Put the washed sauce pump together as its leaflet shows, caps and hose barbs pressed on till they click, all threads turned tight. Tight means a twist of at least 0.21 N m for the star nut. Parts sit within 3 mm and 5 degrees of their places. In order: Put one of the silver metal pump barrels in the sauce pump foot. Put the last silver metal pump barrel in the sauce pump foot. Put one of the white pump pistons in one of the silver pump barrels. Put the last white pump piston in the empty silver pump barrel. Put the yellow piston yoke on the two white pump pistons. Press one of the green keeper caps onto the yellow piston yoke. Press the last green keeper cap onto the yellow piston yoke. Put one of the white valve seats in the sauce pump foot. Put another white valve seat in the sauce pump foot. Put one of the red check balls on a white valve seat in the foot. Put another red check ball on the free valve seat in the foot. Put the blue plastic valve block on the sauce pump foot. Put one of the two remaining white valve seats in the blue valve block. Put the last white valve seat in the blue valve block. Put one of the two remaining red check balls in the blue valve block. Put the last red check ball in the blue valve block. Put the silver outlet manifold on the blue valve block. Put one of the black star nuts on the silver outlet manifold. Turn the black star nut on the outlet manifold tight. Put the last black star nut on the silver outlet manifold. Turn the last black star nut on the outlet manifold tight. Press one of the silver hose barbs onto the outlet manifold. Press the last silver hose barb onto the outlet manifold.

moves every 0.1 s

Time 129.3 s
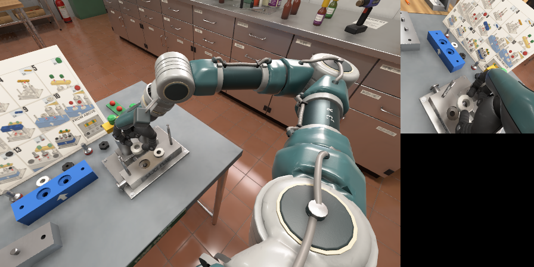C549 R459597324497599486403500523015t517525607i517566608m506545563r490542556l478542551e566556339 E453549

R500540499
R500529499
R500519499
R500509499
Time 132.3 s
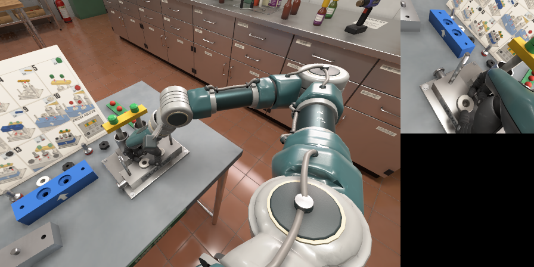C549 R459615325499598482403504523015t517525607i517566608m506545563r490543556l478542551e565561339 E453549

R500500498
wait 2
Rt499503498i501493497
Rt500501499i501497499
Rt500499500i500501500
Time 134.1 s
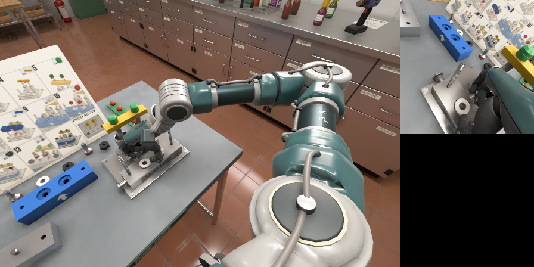C549 R459608325499598482403504523026t516518607i516575607m506543574r490541564l478540557e565559339 E453549

R500448498r500499501
R500444498r500499501
R499443499500499501500r500499501
R497445503500498501500t500502500i500498500l501499501
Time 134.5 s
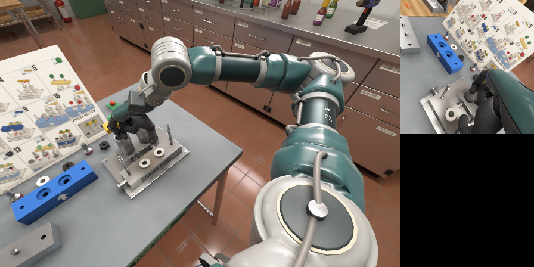C549 R459587325499598483403503523026t516518607i516575607m506544574r490540566l478540559e563555340 E453549

R490460518503493500500
R481478534507488500500
R475492545509485501500i500499500
R474497548509485502500t500503499i500496499m500500498r500501498l500500498e476499509
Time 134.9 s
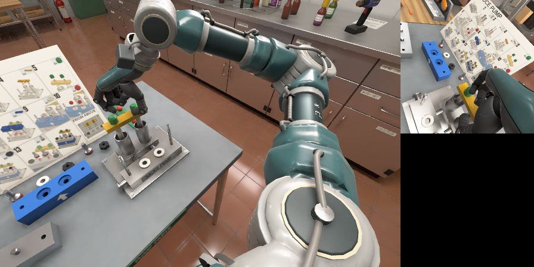C549 R452576338500600490400501510023t516520607i517573607m506544574r490540566l479539560e554554344 E453549

R475499547510485502500t500499500i500499500m499500500r500501500l501500500e475499508
R475500547510485502500t500502499i500498499m500500499l500500499e473500508
R475501547510485502500t501500500i500502500m500500501r500500501l500500501e468502508
R475501548510485502500e468503506
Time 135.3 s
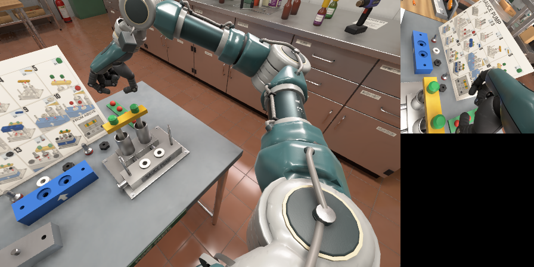C549 R442576358499600502401499488020t516522606i517571607m506544573r490541566l479539559e542554348 E453549

R477509543510486502500e469503505
R480521536509488502500i500500501
R488535522506493501500
R496545508
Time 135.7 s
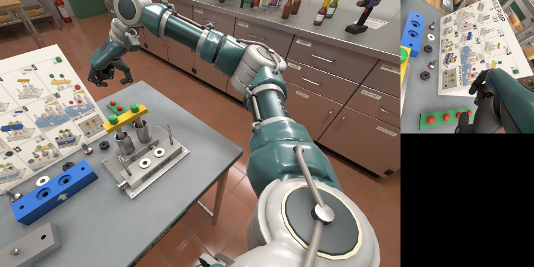C549 R434583373496599513404500472021t517522606i517572608m506544574r490541566l479539559e532556349 E453549

R500544500
R501537498
R500526498
R500519499
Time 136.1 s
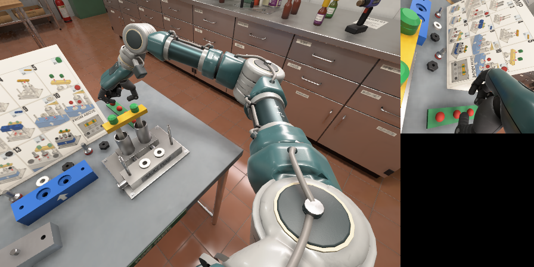C549 R434599373496599513404500472021t517522606i517572608m506544574r490541566l479539559e534563348 E453549

R500509499
hold
hold
hold
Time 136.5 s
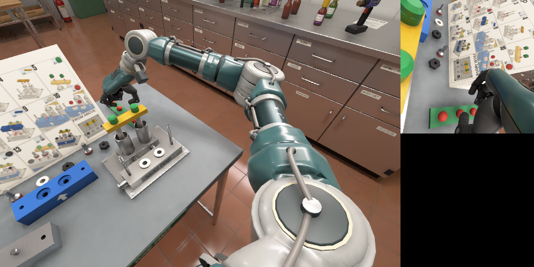C549 R434601374496599513404500472021t517522606i517572608m506544574r490541566l479539559e534564348 E453549

B498496504
B495487511
R501500499 B491476520
B488466528
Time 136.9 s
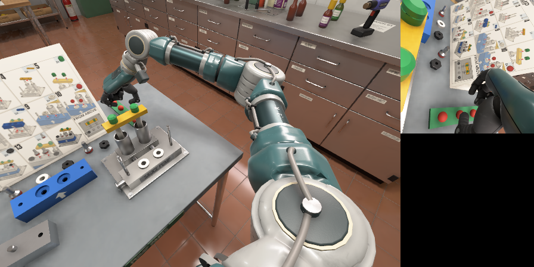C549 R435601374496599513404500472021t517522606i517572608m506544574r490541566l479539559e535564347 E453549

B486459534
B484453539
B483450542
B483450543
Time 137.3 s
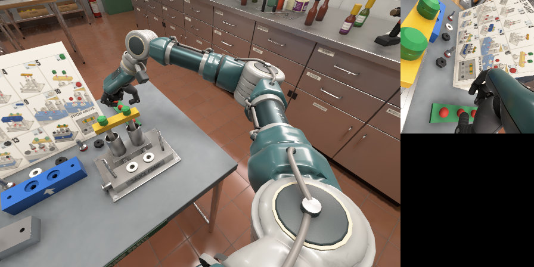C549 R434601374496599513404500472021t517522606i517572608m506544574r490541566l479539559e534564347 E453549

B484453540
R499499498 B486457536
B488464531
B491472524
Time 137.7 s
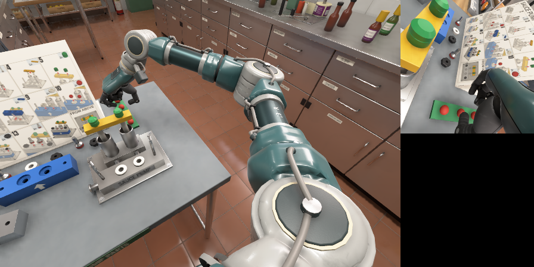C549 R434601374496599513404500472021t517522606i517572608m506544574r490541566l479539559e533564347 E453549

B494482516
hold
hold
hold
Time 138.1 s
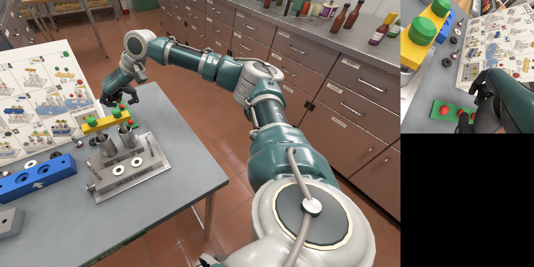C549 R434601373496599513404500472021t517522606i517572608m506544574r490541566l479539559e534564348 E453549

hold
hold
hold
hold
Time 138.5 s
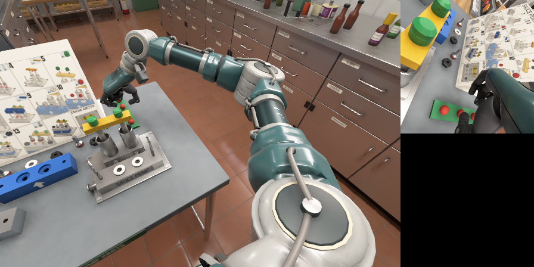C549 R434601374496599513404500472021t517522606i517572608m506544574r490541566l479539559e535564348 E453549

hold
hold
R500506498
R500513498
R500520498
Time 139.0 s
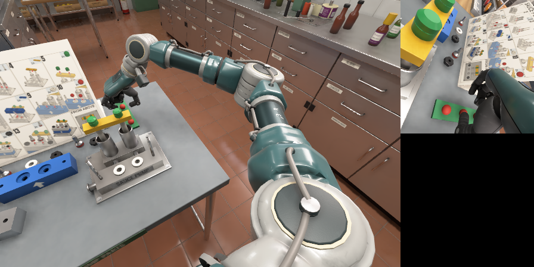C549 R434604374496599513404500472021t517522606i517572608m506544574r490541566l479539559e535565348 E453549

R500521498
R500518498
R500512498
R500505498
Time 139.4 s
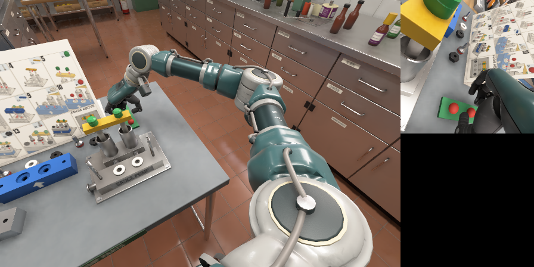C549 R434611373496599513404500471021t517522606i517572608m506544574r490541566l479539559e535568347 E453549

hold
R500500499
hold
hold
R502505500t500501500i500498499
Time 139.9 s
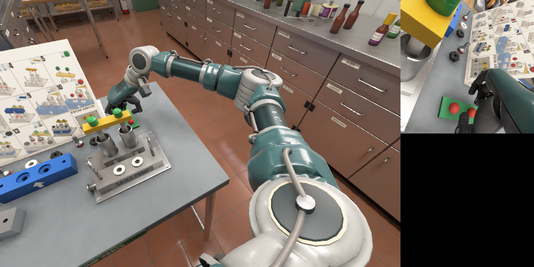C549 R434612373496599513404500471021t517522606i517572608m506544574r490541566l479539559e535568347 E453549

R504512501t500504499i500496498m500500498r500500498l500500498
R504518501t500501500i500499500m501500500r500499500l501500500
R502518500m500500501r500500501l500500501
R500516498m500500501r500500501
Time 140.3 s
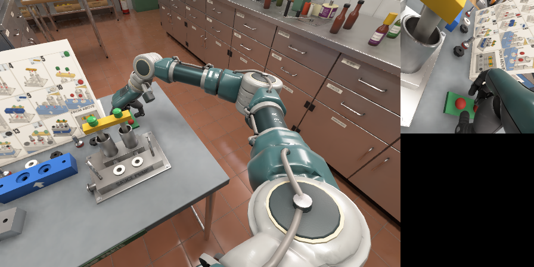C549 R435618374496599513404500471018t517523606i517570607m507544574r490540566l479539559e536570347 E453549

R500512498
R500507498
hold
hold
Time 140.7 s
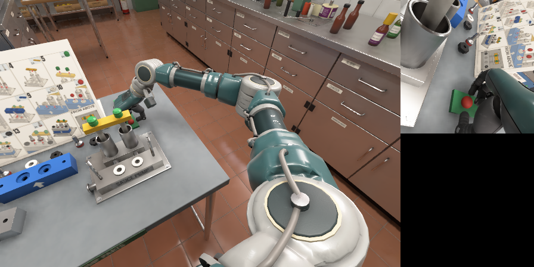C549 R435622374496599513404500471019t517523606i517571608m506544574r490540566l478539560e536572347 E453549

Rt500503500i500497500
Rt500505500i500495500
hold
Ri501495500
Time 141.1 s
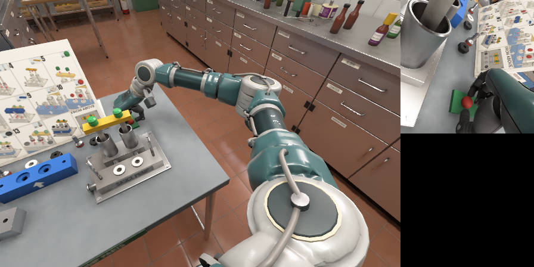C549 R435622374496599513404500471013t517527606i517566608m506544574r490540566l478539560e536572347 E453549

R500499499i501495500
Rt501502500i501495500
Rt501503500i500501500
Rt500504500
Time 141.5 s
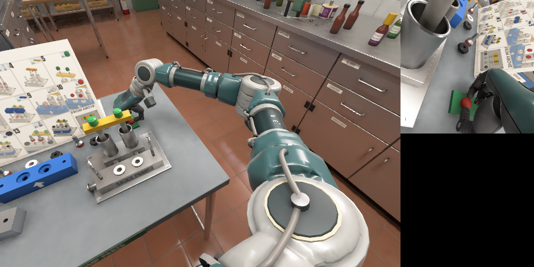C549 R435621374496599513404500471009t518530606i518564608m506544574r490540566l478539560e536572347 E453549

hold
Rt500503500
Rt500499499i500497499l501500499
Rt500501499i500495498m500500497r500500497l501500497
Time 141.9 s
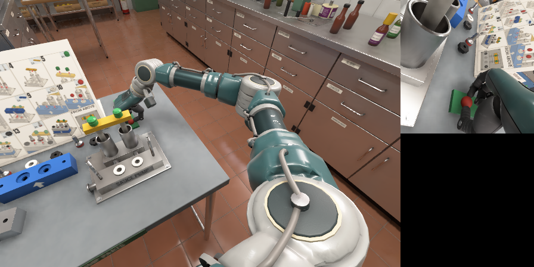C549 R435621374496599513404500471007t517531606i518565608m506544574r490540566l479539559e536572347 E453549

R500498498
R500490498t501503499m500500497r500500497l501500497
R500479499m500500497r500500497l500500497
R500464499m500500497r500500497e499485503
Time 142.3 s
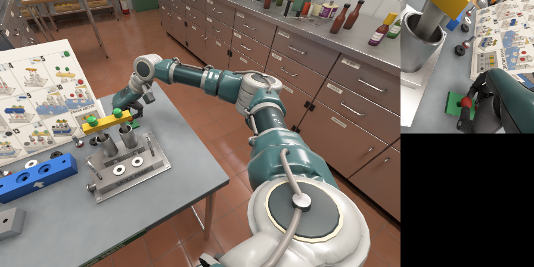C549 R435616374496599513404500471007t518531606i518563607m506544570r490540562l479539555e536571347 E453549

R500454498m500500497r500500497l500500498e497481504
R500446498m500500497r500501497l500501498e498480503
R500443496e495481503
R501442493i501497499m500501497e497480502
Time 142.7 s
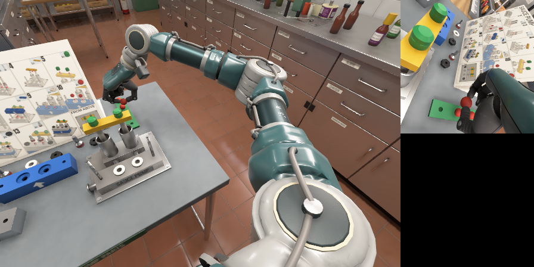C549 R435595374496599513404500472007t518531606i518563607m506544566r490541558l479540553e535563348 E453549

R503444487500501500500r499501499l500501499
R508450477500503499500
R513458466500505499500
R518471455500507499500
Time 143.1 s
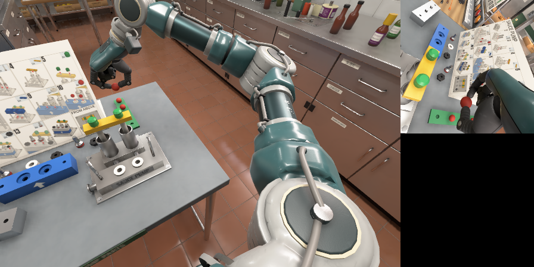C549 R438578366497599514403500476008t518531606i518563607m506545564r490542558l478541552e538556348 E453549

R520483449500508500500
R521493446500509500500
R520500446500509500500
R520509447500508499500e523498495
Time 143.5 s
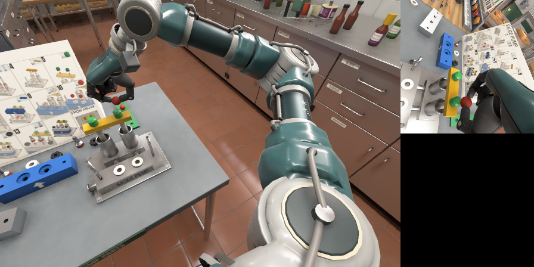C549 R447574343498599515401500489008t518531606i518563607m506545564r490542558l478541552e548554346 E453549

R518518450499507499500e521499494
R515531459499506499500
R512543469499505499500
R508550481500503499500
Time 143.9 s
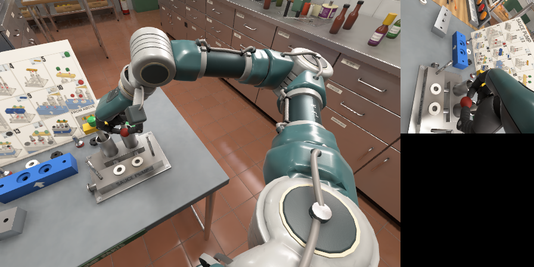C549 R453588328500599514400500497008t518531606i518563607m506545564r490542558l478541552e555555344 E453549

R504551490500502500500
R501545496
R500537498
R500526499
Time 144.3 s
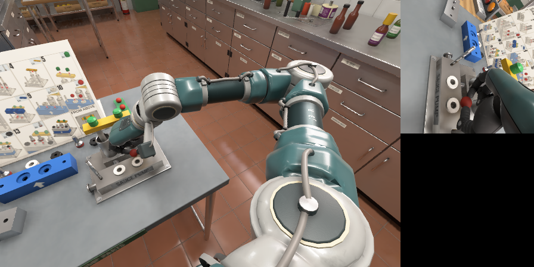C549 R454605326500599514400500498008t518531606i518563607m506545564r490542558l478541552e558561343 E453549

R500518498
R500509499
hold
hold
hold
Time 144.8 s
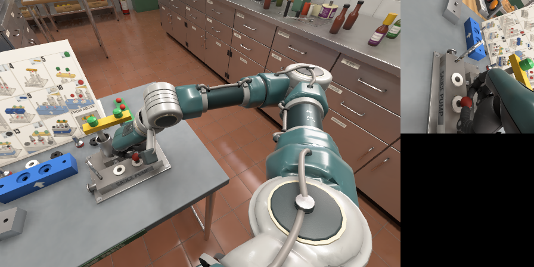C549 R454609326500599514400500498008t518531606i518563607m506545564r490542558l478541552e558562342 E453549

R500503498
R499507498
R498509498
R498507499t500503499
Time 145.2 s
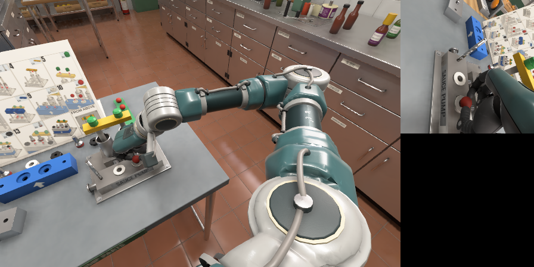C549 R454611326500599514400500498008t518531606i518563607m506545564r490542558l478541552e558563342 E453549

R499504499t500501500i500499500
Rt500499500i500501500
R500500499t500498500i500502500
Rt500497501i500502500
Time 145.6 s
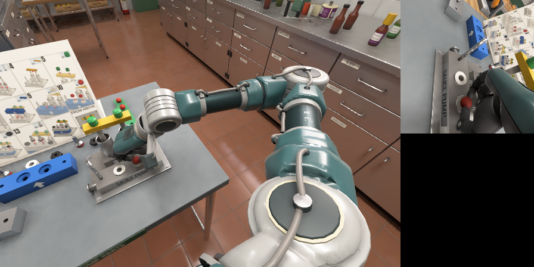C549 R453612326500599514400500498009t518530606i518564608m506545564r490542558l478541552e558564342 E453549

Rt500497500i500503500
Rt499495500i499505500m500499503r500500502l500500502
Rm500499506l501498503
Rt499497500m500499507r501497504l501497503
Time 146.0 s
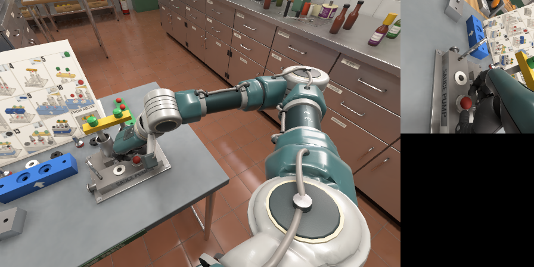C549 R453612326500599514400500498016t517525606i518569608m506544567r490542559l478540554e558564342 E453549

Rm500500506r501497504l501498503
R500498498m500500504r500498503
R500490498r500500502l500500502
R500479498
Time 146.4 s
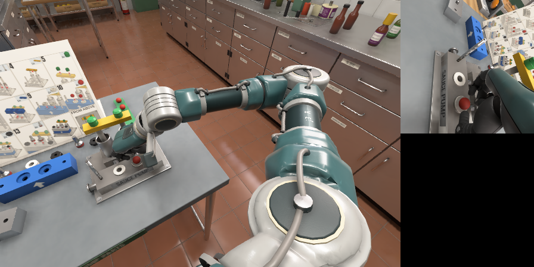C549 R453610326500599514400500498017t517524606i517570608m506543574r490539564l479538557e558563342 E453549

R500465498r500501501l500500501
R500455498r500501501l500500501e497484502
R500447498r500501501e496481503
R499444499t500497500i499502500r500501502l500501501
